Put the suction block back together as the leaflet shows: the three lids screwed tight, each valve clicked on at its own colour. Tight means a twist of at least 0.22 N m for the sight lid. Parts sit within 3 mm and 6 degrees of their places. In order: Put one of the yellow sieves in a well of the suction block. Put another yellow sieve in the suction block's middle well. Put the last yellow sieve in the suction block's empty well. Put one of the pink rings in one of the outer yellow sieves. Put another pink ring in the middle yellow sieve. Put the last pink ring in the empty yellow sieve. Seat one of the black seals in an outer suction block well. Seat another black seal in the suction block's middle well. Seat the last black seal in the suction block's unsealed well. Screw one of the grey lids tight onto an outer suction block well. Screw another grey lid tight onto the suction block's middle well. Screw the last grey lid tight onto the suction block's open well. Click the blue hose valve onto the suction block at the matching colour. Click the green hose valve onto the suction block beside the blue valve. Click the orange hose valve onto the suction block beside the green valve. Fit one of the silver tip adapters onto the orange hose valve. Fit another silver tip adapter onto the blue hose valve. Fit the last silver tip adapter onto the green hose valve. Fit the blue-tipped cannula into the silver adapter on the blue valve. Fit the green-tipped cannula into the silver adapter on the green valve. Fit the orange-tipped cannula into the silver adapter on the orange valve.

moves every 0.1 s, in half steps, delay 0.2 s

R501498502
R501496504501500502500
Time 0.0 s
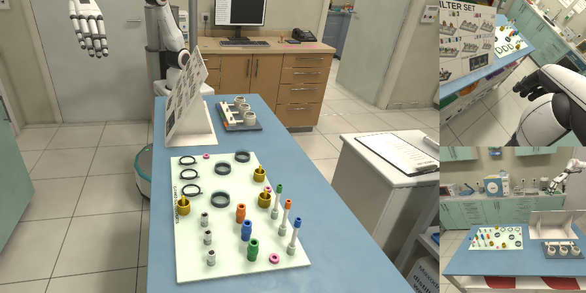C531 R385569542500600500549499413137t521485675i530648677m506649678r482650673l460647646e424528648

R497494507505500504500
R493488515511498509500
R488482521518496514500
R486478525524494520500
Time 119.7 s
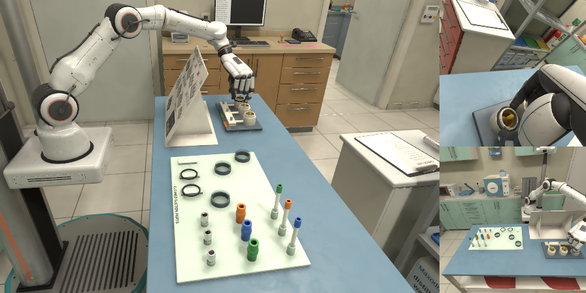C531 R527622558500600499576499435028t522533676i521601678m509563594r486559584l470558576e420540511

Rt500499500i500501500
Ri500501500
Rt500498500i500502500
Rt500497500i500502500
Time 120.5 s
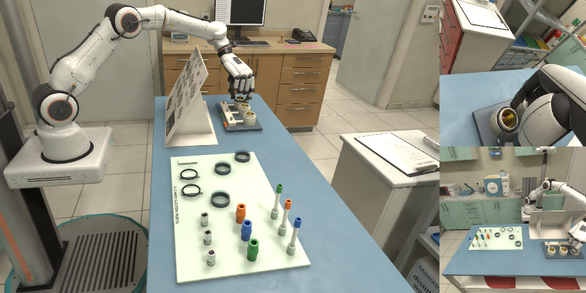C531 R527622558500600499576499435035t521528676i521605678m509563595r486559584l470558576e420540511

R499496498m500500506r499501504l500499502
R499484498r500500503l500500502
R498468494m500500502r500499502l500500502
R498444480m500500502r500499502l501500502
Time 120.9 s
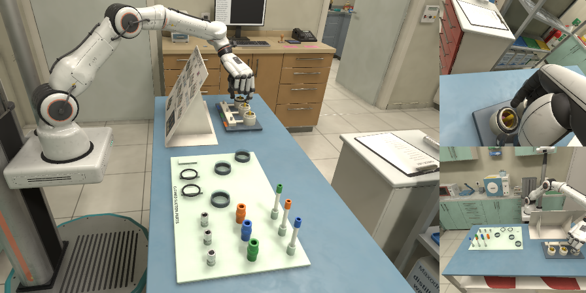C531 R527621558500600499576499435037t522526676i521607678m509562603r485560590l469556579e420540511

R499428461r500499502l501500502
R499416444l501500502
R499414430r500499502l500500502
R497418421l500500502
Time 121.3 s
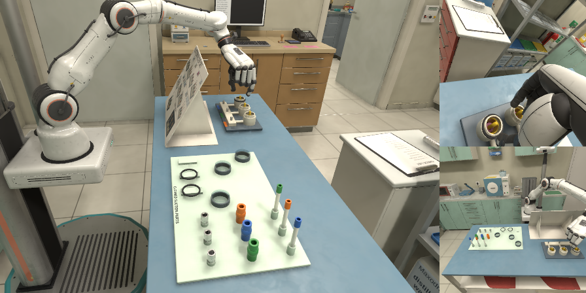C531 R527609553500600499576499435037t522526676i521607678m509561605r486558592l470556581e418536508

R497424414r500499501l500499502
R497440406
R497452396l501499501
R494472393
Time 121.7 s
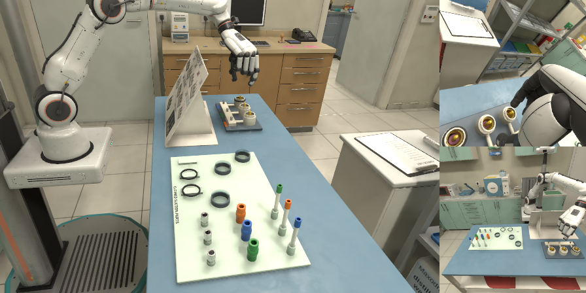C531 R527593535500600500576499435037t522526676i521607678m509561605r486557594l469556584e413527498

R494486389500502500500
R495498387
R495502387
R494506386
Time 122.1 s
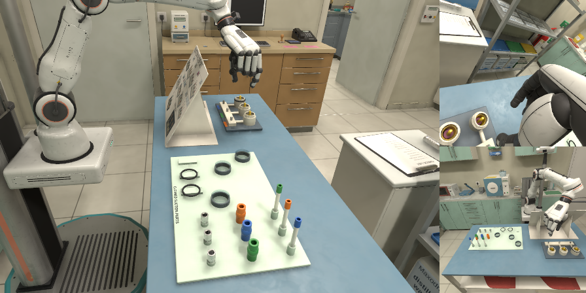C531 R526588512500600500576500435037t522526676i521607678m509561605r486557594l470555584e405519486

R491506385
R494506389
R494506389
R493506387
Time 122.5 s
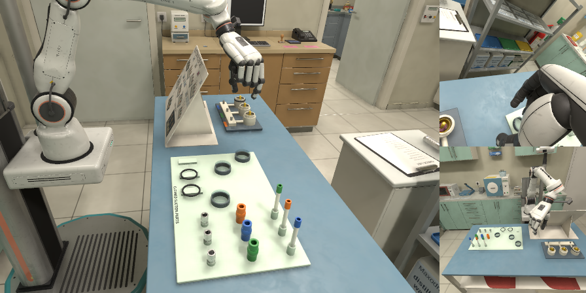C531 R524590488500600500576500435037t522526676i521607678m509561605r486557594l470555584e398515477

R493506387
R490508387
R485512390
R473520394
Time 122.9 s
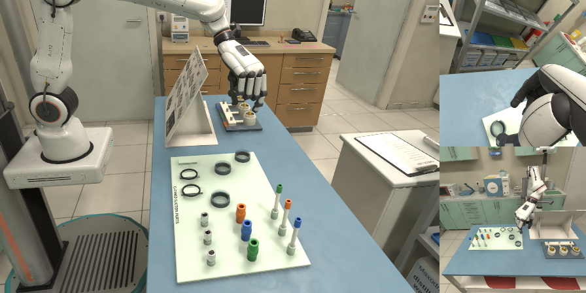C531 R523591464500600500576500435037t522526676i521607678m509561605r486557594l470555584e393513471

R463528401
R448540411498502501500
R436546425
R423554442
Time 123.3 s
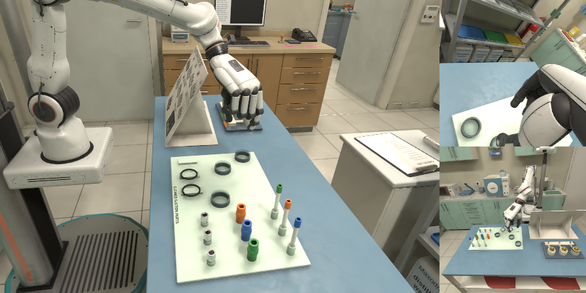C531 R517597442500600500576500435037t522526676i521607678m509561605r486557594l470555584e389512467

R416560455
R412562467
R411564473
R419558480500500500500
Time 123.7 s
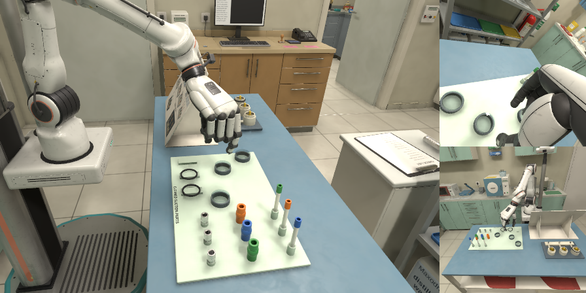C531 R500609430500600500576500435037t522526676i521607678m509561605r486557594l470555584e379510466

R427554481
R445538485
R466524490
R486508498
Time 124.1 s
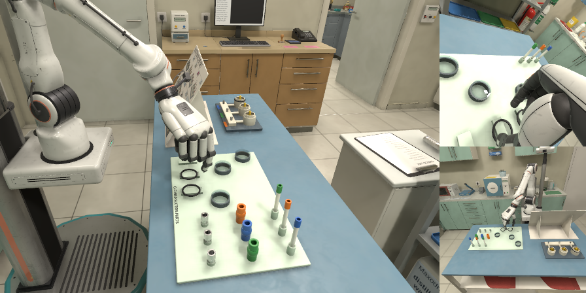C531 R484622426500600500576500435037t522526676i521607678m509561605r486557594l470555584e368510468

hold
hold
hold
R499500498
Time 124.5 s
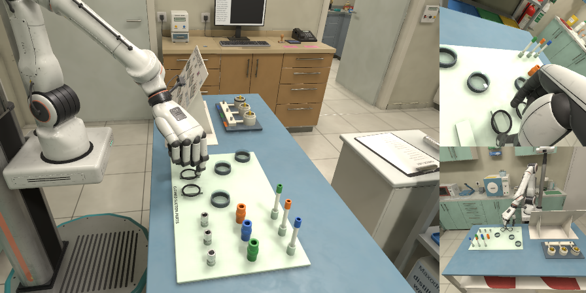C531 R481624425500600500576500435037t522526676i521607678m509561605r486557594l470555584e366510469

hold
R500506500
R503514500
R503524500
R501526502
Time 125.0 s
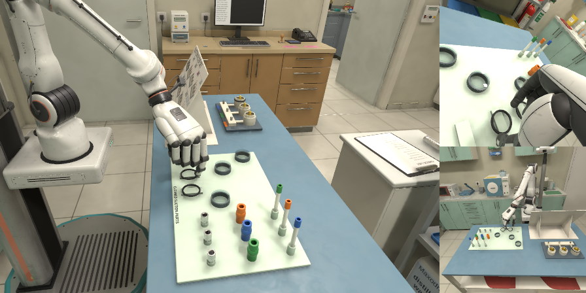C531 R481624425500600500576500435037t522526676i521607678m509561605r486557594l470555584e367510469

R501520502
R498514501
R499506498
R497502500
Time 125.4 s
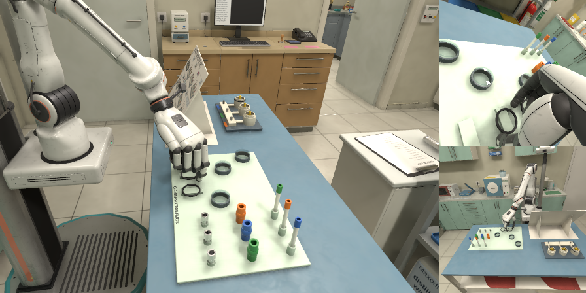C531 R482629425500600500576500435037t522526676i521607678m509561605r486557594l470555584e370510468

hold
hold
R500502500t500503500i500497500
Rt500505500i500495500
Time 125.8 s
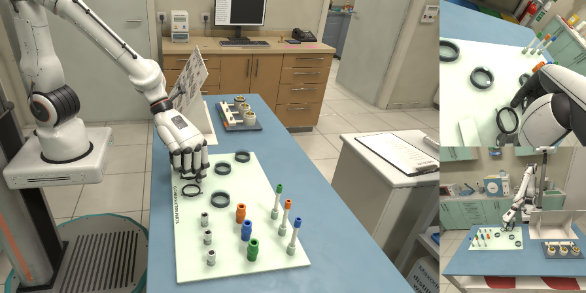C531 R481630425500600500576500435037t522526676i521607678m509562606r486557594l470555584e370510468

hold
Rt500504500i500495500
Rt500504500i500495500
Ri500495500
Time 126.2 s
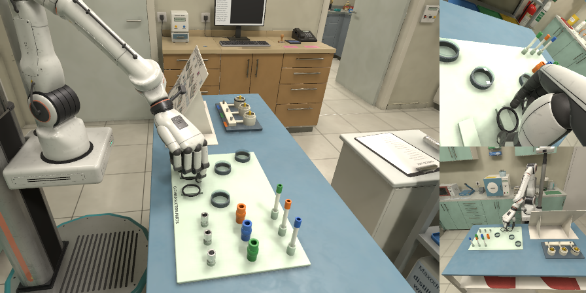C531 R482630425500600500576500435031t522531676i521605678m509561606r486557594l470555584e370510468

Rt500503500i500494500
Rt499500500i500497500
Rt500504499i501494499m500500497r500500497l500501498
Rm500499495r500500496l501500496
Rt501505499i501493499r500500496l501501496
Rm500500495r500500496l501501496
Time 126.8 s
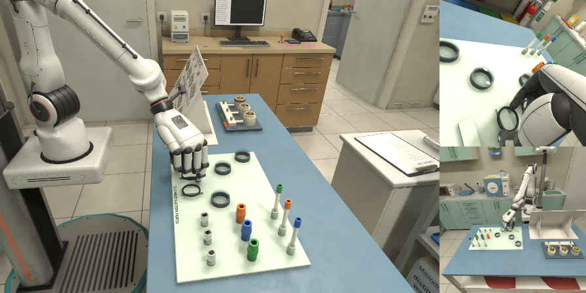C531 R482630425500600500576499435028t521533677i521603679m509561605r486557594l470555584e370510468

Rm500500496r500500496l500501497
Rm500500496r500501496l500501497
R498500501m500501497r500501497l500501497
R497490500
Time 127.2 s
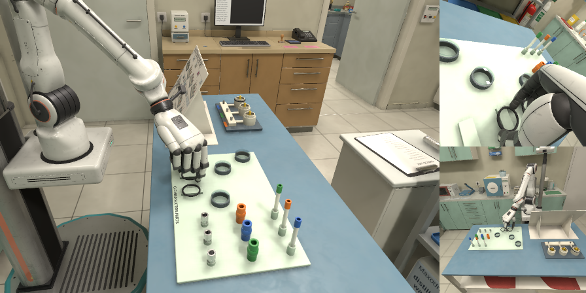C531 R482630425500600500576499435027t522533676i522602678m509561598r486557588l470557579e370510468

R497478500m500502498r500502498
R500470500
R500472500
R500482500
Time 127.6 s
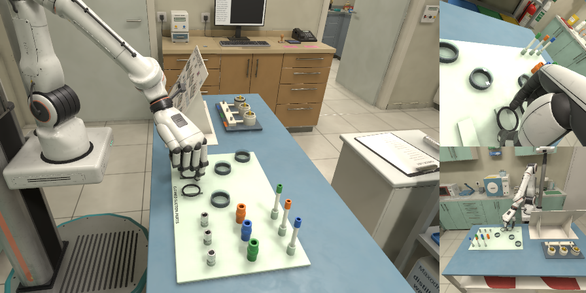C531 R481628425500600500576500435027t522533676i522601678m509562595r486558585l470558576e369510468

hold
hold
hold
hold
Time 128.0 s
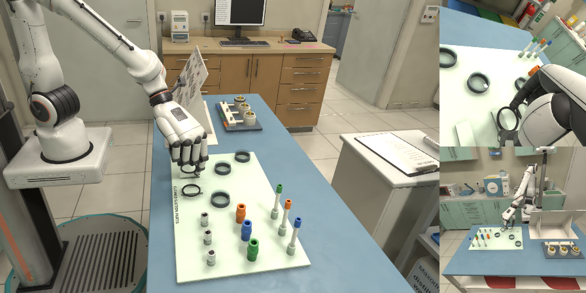C531 R481624425500600500576500435028t522533676i522601678m509563594r486559584l470558576e367510469

R501500502
hold
hold
R498500501
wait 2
R510494500
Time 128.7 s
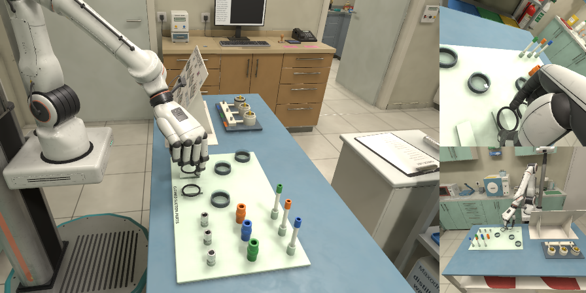C531 R482624425500600500576500434028t522533676i522601678m509563594r486559584l470558576e367510469

R526488501
R548478502500498500500
R568470502
R584462504500496500500
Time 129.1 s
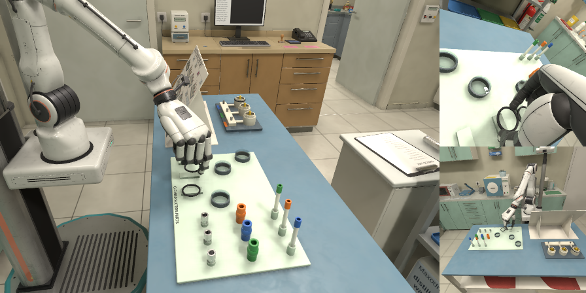C531 R485623425500600500576500435028t522533676i522601678m509563594r486559584l470558576e369510468

R593458507
R595458513499496498500
R592462522499496498500
R583468544499496498500
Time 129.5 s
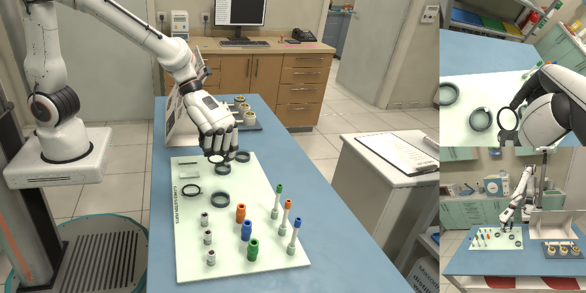C531 R504615426499600500577501436028t522533676i522601678m509563594r486559584l470558576e381511465

R573476563499496498500
R557488582500496497500
R543494594500496497500
R530498599500494497500
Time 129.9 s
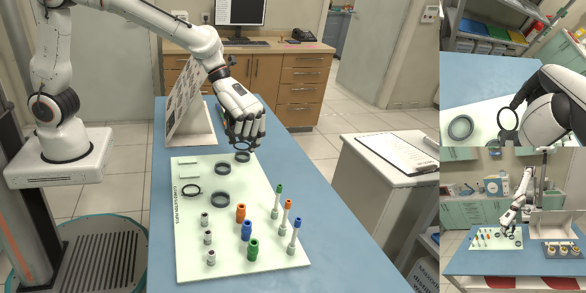C531 R522609437499600499579501439028t522533676i522601678m509563594r486559584l470558576e394514465

R522498602
R510500603500496500500
R506500607500496500500
R500502606502496499500
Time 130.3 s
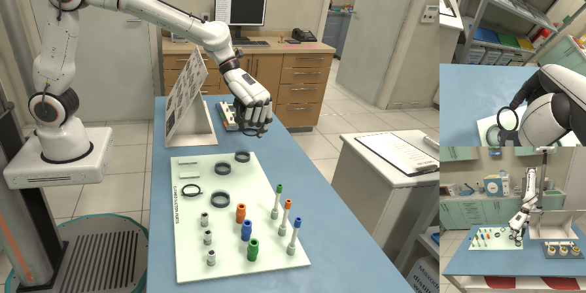C531 R529609459499600499581500441028t522533676i522601678m509563594r486559584l470558576e400515469

R499502604502494499500
R497502606
R496500604500496500500
R497500606500496500500
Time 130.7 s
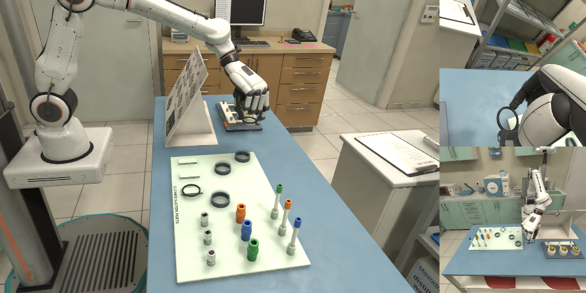C531 R530609482500600499583499444028t522533676i522601678m509563594r486559584l470558576e402517475

R498502603503496500500
R499502604503494500500
R498500603
R496500604500496500500
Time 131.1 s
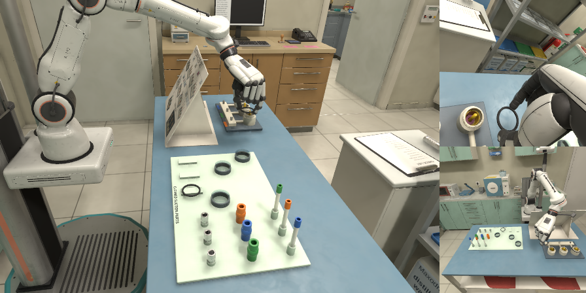C531 R530610505500600499584499446028t522533676i522601678m509563594r486559584l470558576e406519482

R496502604500496500500
R497512588503496500500
R499520570503496500500
R498524538
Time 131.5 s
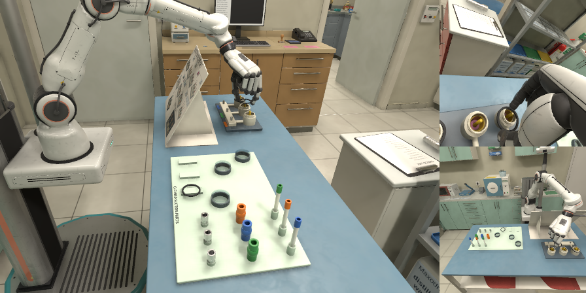C531 R530611528500600498586499448028t522533676i522601678m509563594r486559584l470558576e411523491

R498522511
R499514496
hold
hold
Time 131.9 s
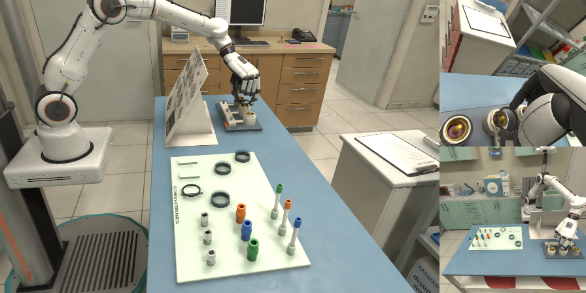C531 R530616535499600498586500449028t522533676i522601678m509563594r486559584l470558576e414527496

hold
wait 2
R498496497
hold
R498496497
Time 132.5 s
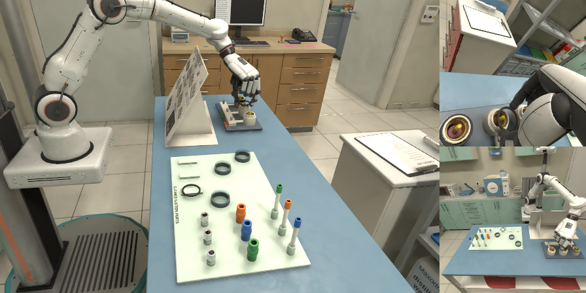C531 R530616535499600499586500449028t522533676i522601678m509563594r486559584l470558576e414527496

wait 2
R501502502
R504506505
R505508506
R503508508
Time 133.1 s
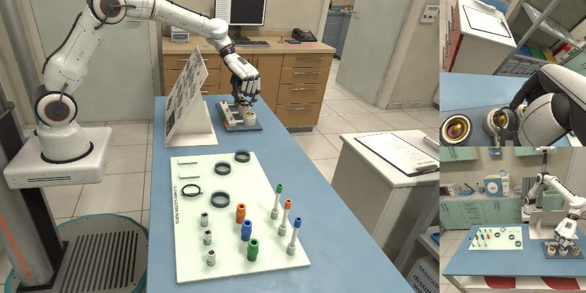C531 R530616535499600499586500449028t522533676i522601678m509563594r486559584l470558576e414527496

R501508504
R500508500
R499508498
R499508498
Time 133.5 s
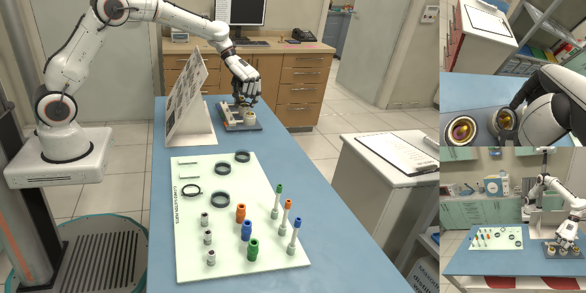C531 R531618537499600499586500449028t522533676i522601678m509563594r486559584l470558576e415528497

R498510497
R498512497
hold
hold
